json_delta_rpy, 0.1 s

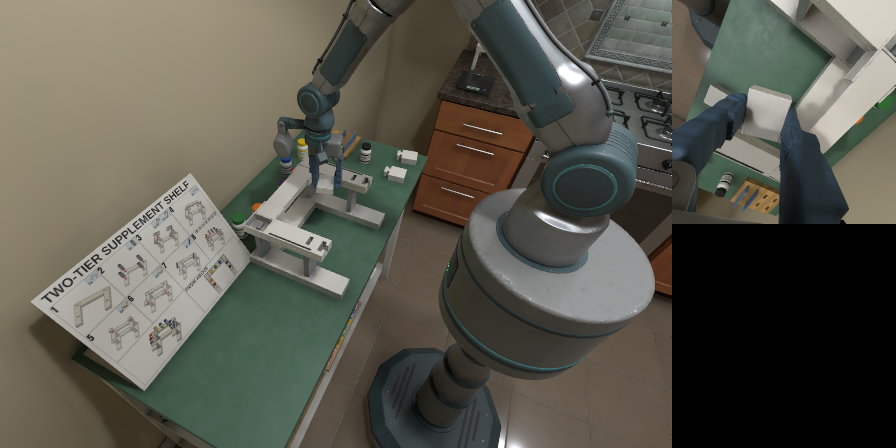R 573 -56 211, 0 0 -100, 95 32 0, 44. Base. Camera 205 615 844, 29 -63 -72, -89 -45 4

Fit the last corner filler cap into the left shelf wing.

{"arm": {"position": {"x": 4.3, "y": 11.3, "z": 0.6}, "rotation": {"roll": 0.0, "pitch": -0.1, "yaw": 3.9}, "grip": 0.38}}
